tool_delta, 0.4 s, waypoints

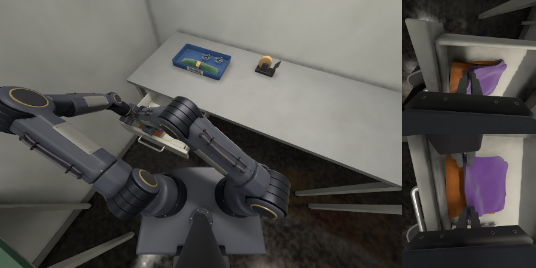R -266 706 393, -7 97 25, 42 -20 89, 6. L -365 702 439, 24 97 10, 41 -19 89, 8. Base. Head 0 63. Camera 1487, 0 89 45, 100 0 0

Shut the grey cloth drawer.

R500500498500500500518 L500500498500500500516 B500500500
